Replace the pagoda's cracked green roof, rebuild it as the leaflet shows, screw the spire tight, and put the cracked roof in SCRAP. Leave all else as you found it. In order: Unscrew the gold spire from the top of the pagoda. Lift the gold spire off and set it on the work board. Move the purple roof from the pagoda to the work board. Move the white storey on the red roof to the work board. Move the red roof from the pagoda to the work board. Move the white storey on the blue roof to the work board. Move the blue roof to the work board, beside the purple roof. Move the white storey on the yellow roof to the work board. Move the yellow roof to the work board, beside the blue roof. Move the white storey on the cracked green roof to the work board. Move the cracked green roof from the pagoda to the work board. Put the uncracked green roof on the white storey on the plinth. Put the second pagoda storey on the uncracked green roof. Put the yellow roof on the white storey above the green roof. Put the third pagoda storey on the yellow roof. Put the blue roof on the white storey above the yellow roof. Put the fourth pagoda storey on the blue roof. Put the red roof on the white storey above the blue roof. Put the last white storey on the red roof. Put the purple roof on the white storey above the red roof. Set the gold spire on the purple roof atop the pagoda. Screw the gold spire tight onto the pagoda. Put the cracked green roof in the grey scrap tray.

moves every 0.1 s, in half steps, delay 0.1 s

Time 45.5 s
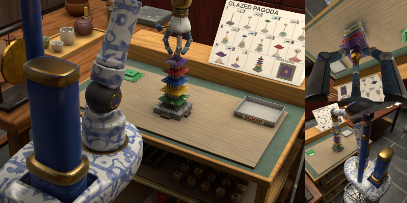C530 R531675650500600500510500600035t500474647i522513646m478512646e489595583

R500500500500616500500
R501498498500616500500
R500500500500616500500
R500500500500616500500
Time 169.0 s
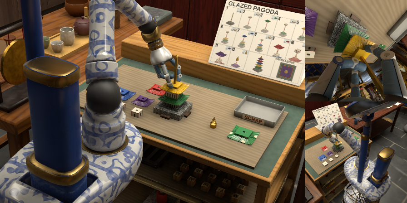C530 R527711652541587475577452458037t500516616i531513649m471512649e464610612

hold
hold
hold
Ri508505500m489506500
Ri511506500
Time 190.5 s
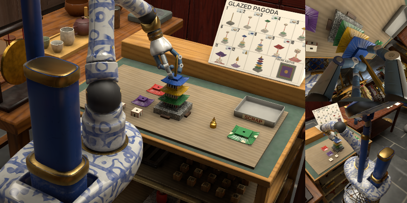C530 R525697654541587473575450456045t500516616i533519646m467518647e463606607

R435470539
R417488545
R412506538
R412528520
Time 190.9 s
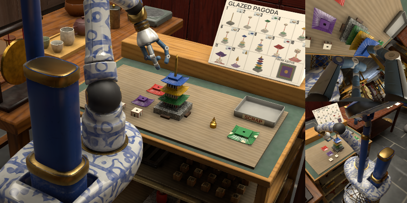C530 R511694661542587473575450456045t500516616i533519646m467518647e459607608

R416550500502498501500
R422562486503496503500
R427568480503498503500
R430570480503498503500
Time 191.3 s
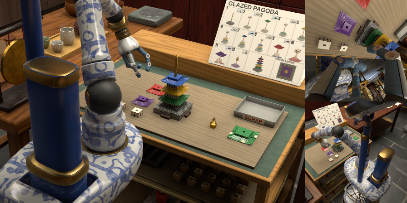C530 R491707660541587475576452457045t500516616i533519646m467518647e449609608

R429568482503498503500
R430566480503498503500
R433564480503498503500
R448550484503498503500
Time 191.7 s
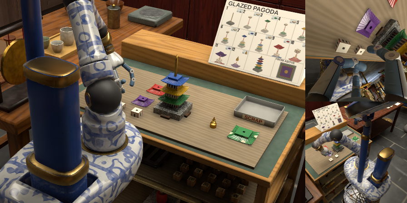C530 R475722655541588477577453457045t500516616i533519646m467518647e441613609

R465534489
R481518494
hold
hold
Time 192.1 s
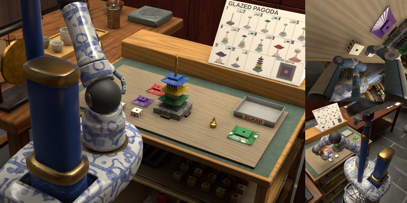C530 R470727654540589478578454457045t500516616i533519646m467518647e439615609

hold
hold
R501512498
R501524498502502501500
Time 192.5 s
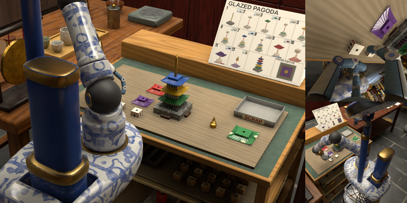C530 R470727654540589478578454457045t500516616i533519646m467518647e439615609

R500536500
R500542500
R500536500
R500526500500500500500
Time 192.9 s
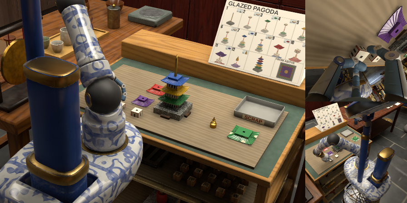C530 R470736654540589478578455456045t500516616i533519646m467518647e437620614

R500514500
hold
R500500500
hold
Ri492495500m508496499
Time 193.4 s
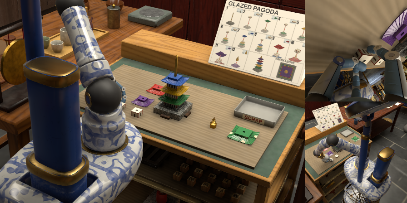C530 R470738654540589478578455456045t500516616i533519646m467518647e437621615

Ri493496502m509495501
Ri492496502m509495501
Ri491495500m509495500
Ri490494499m510495499
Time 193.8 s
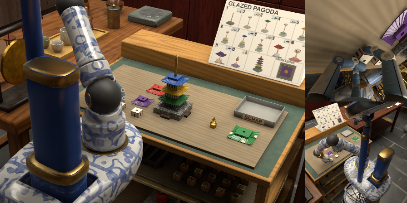C530 R471738654540589478578455456034t500516616i526514649m474514649e437621615

Ri489494498m511495498
hold
hold
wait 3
R499482502
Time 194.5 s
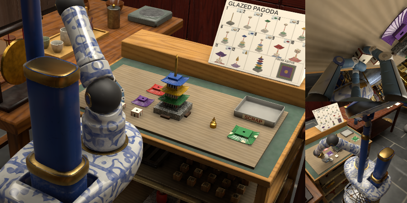C530 R471738654540589478577454456033t500516616i526514649m475513649e437621615

R500458500
R507430498
R514410499
R524400499
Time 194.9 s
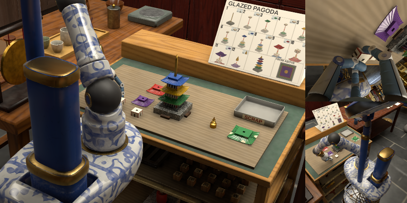C530 R471727654539589478578455456032t500516616i526511649m475511649e440613608

R534400500
R541402498498502499500
R541402498
R541400498
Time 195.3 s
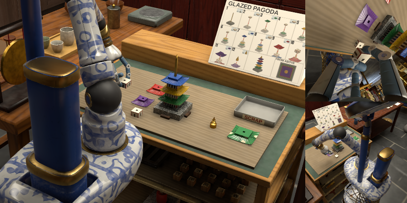C530 R479705653539589478578455456032t500516616i526511649m475511649e448603598

R541400498
R543402499
R545404499498502499500
R558414500
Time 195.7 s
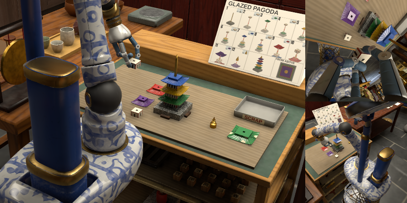C530 R488683653539589478578455456031t500516616i526511649m475511649e455597591

R572426498
R589448497
R599470495
R600494496
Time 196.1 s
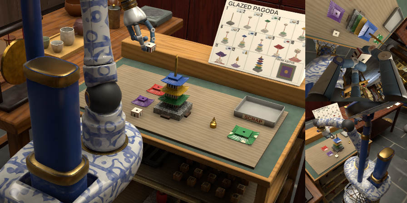C530 R505669653539589478577455455032t500516616i526511649m475511649e461596591

R598508496
R579512496
R555508497
R527504499
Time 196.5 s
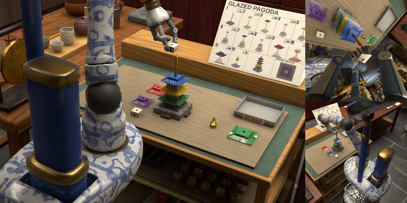C530 R523670653539589477577455455032t500516616i526511649m475511649e464598595

hold
R500500500
hold
hold
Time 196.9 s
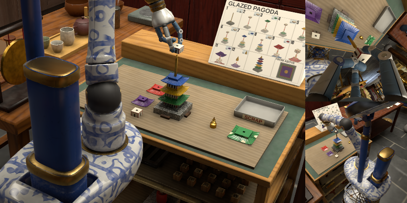C530 R526671653540589477577454455031t500516616i526511649m475511649e465599596

R501510498498500499500
R503522497498498496500
R503526497
R501526498498500499500
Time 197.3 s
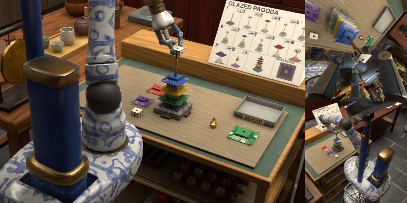C530 R527674652541588477577453457032t500516616i526511649m475511649e465599596

R500524500
R500524500
R498522499
R500520500
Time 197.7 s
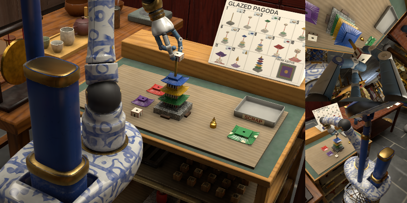C530 R527679652542588476576452457031t500516616i527511649m475511649e464600598

R500512500
hold
hold
R498520499
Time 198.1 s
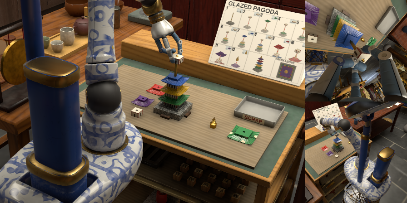C530 R527682652542588476576452457031t500516616i527511649m475510649e464601599

R498544499
R500560500
R498564499
R498550499
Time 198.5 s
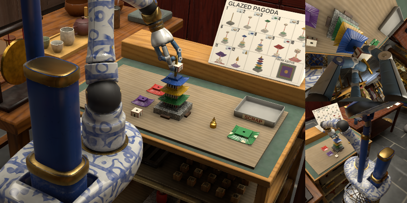C530 R527694652542588476576452457031t500516616i527511649m476510649e464604604

R500532500
R500516500
hold
hold
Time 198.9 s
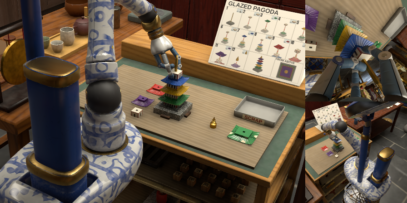C530 R527698652542588476576452457031t500516616i527511649m475511649e463605606

Ri508505500m490506500
Ri510506500
hold
Ri507505499m493505499
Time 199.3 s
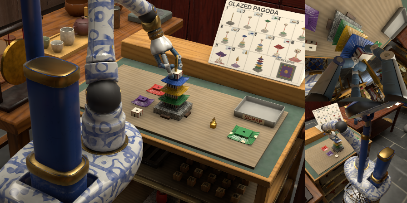C530 R527698652542588476576452457044t500516616i534516649m467516649e464605606

Ri500502498m499503498
Ri497502498m501502498
hold
hold
hold
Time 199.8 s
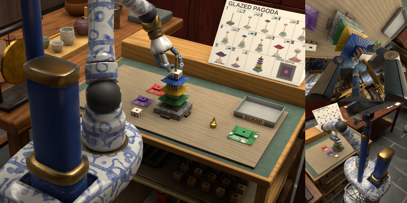C530 R527698652542588476576452457045t500516616i533519647m467518647e464605606

R495484503
R485468508
R463464521
R442470537
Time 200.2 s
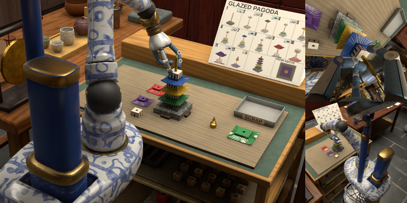C530 R523693655541588477576452457045t500516616i533519647m467518647e462604604

R429484550
R430502558
R453530565
R480554567502502501500
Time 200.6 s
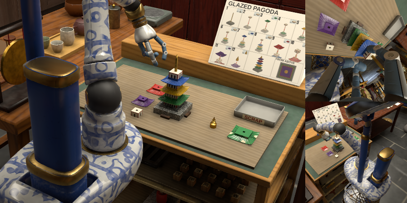C530 R508693667542588476576452457045t500516616i533519647m467518647e457609610

R500568565
R511574562503502503500
R515576560
R516576561502502501500
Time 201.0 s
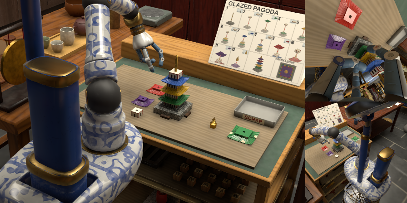C530 R509709681540588476576453455045t500516616i533519647m467518647e459624624

R515574560
R516570555504500501500
R512556544504500501500
R509538529
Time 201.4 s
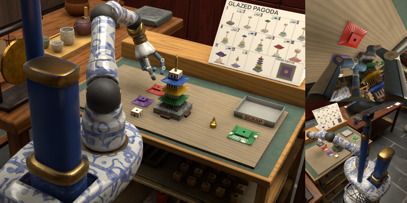C530 R511722691539589476576454454045t500516616i533519647m467518647e463637633

R505520515502500501500
hold
hold
hold
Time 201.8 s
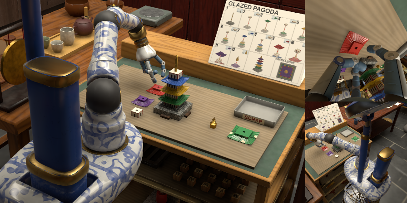C530 R512726694539589476576454454045t500516616i533519647m467518647e465644636

R500510500
R500524500
R500536500500498500500
R500542500
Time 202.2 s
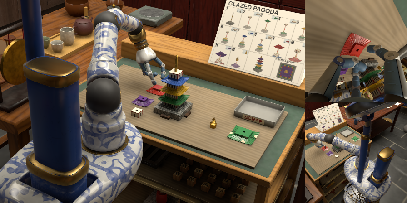C530 R512731695539589476576454454045t500516616i533519647m467518647e465646636

R500538500
R500528500
R501514498
R501504498
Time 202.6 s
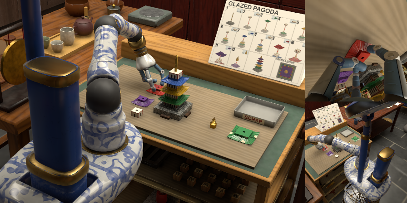C530 R512737695539589476576454454045t500516616i533519647m467518647e465650638

hold
hold
Ri491495499m508496499
Ri492496501m508496501
Ri492496501m508496501
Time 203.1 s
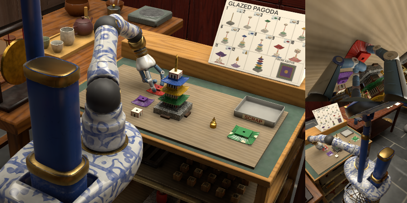C530 R512737694539589476576454454038t500515616i529516647m472516647e465650637

Ri493496501m508496501
Ri493496501m509495500
Ri492495501m509495500
Ri491495500m510494499
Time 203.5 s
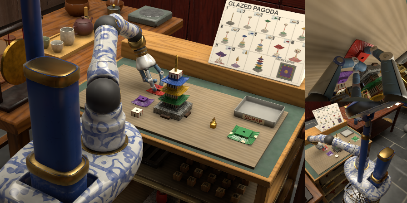C530 R512736695539589477576454454034t500516616i527515650m476514649e465649637

Rm510494498
hold
hold
R500490500
R500468500
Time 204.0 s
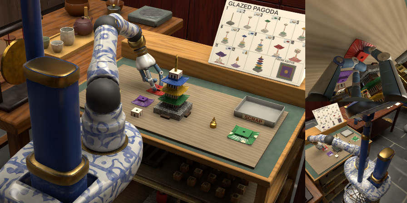C530 R512736694540589477576454454032t500516616i526515651m477513650e465649637

R501434498m508498498
R501410493i492499498m508500498
R503402487500500500500
R506400481
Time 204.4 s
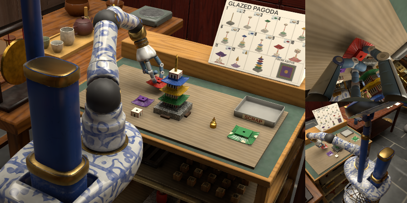C530 R512721694539589477577455454029t500516616i526512651m478509650e465638633

R507400480
R507400480m507500498
R507400480
R507400480
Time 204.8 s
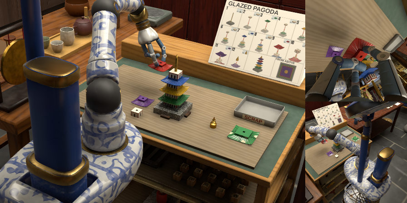C530 R513699689539589477577455454029t500516616i526512651m478509650e465626626

R507402477498498499500
R508404472
R512412458
R518424442
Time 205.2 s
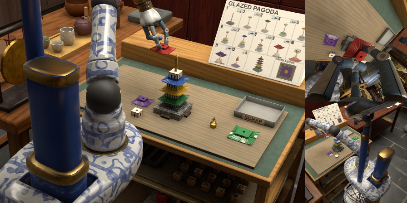C530 R515677683540589478577455455029t500516616i526512651m478509650e465616619

R524448426
R528472411
R529494407
R528508411
